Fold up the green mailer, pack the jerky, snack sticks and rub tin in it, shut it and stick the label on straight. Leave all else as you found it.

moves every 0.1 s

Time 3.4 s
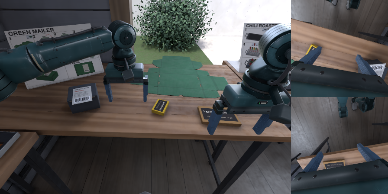C538 R553579309500600500400500499110e620536275 L482584348501600500400501500110e419540309

hold
R500498500 L500498500
R500493500e500493500 L500493500e500493500
R500488500e500488500 L500488500e500488500
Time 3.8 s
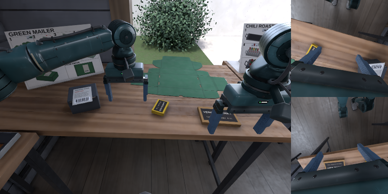C538 R553579309500600500400500499110e620536275 L482583348501600500400501500110e419541309

R500490500e500489500 L500489500e500489500
hold
hold
R500500500
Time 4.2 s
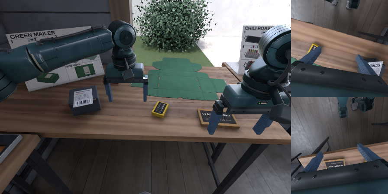C538 R553579309500600500400500499110e620535275 L482584348501600500400501500110e419540309

hold
hold
B502499500
B508497498
B518493496
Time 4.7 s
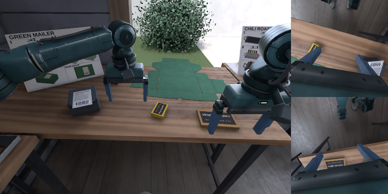C538 R553579309500600500400500499110e620536275 L482583349501600500400501500110e418540309

B529488493
B539484491
B547481489
B554478488
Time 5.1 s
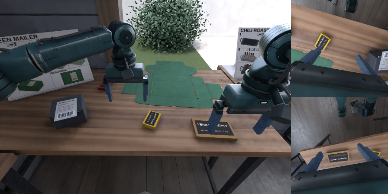C538 R553579309500600500400500499110e619535273 L482584349501600500400501500110e417540306

B559476487
B562475486
B563474486
B562474486
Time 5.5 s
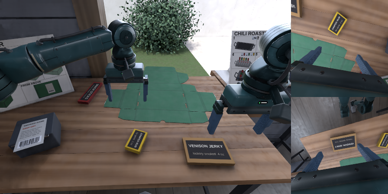C538 R553579309500600500400500499110e619535272 L482584349501600500400501500110e417540305

B559476487
B553478488
B547481489
B539484491
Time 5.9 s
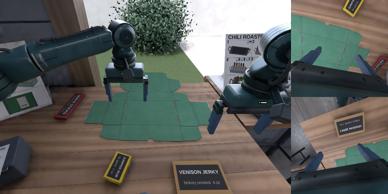C538 R553579309500600500400500499110e619535273 L482584348500600500400500500110e417540306

B529488493
B519492496
hold
hold
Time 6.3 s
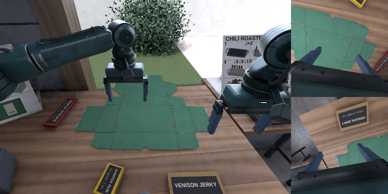C538 R553579309500600500400500499110e620535275 L482584348500600500400500500110e418540309

hold
L500500499
hold
hold
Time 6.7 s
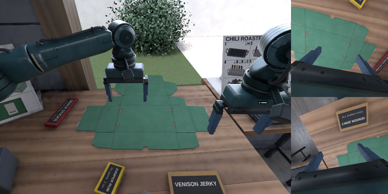C538 R553579309500600500400500499110e620535275 L482584348501600500400501500110e419540309

hold
hold
L500500501
L500500502502502500500
L499501505504505499500
